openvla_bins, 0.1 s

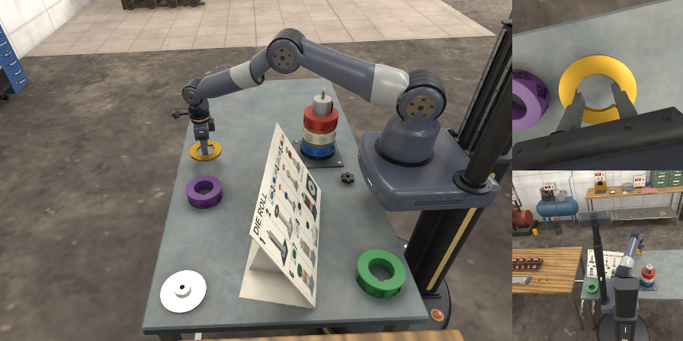R -185 -82 1237, 4 76 65, -12 -64 76, 44. Base. Camera 815, -4 -76 -65

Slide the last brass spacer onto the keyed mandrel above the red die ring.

130 124 125 128 128 128 152 128 128 128
